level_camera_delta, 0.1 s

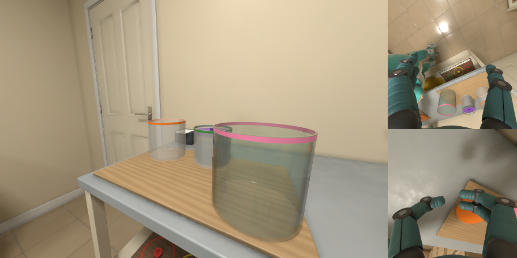R 675 108 332, 5 100 -1, 100 -5 1, 24, tips 0 -21 130, 12 20 131, -12 20 131. L -380 -185 -18, 0 100 0, -51 -1 86, 126, tips 0 75 145, 12 -74 147, -12 -74 147. Base. Head -35 10. Camera 1086, 0 18 98, 100 0 0

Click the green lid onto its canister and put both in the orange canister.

R500500500500500500499t500500500i500500500m500500500 L500500500 B495497498
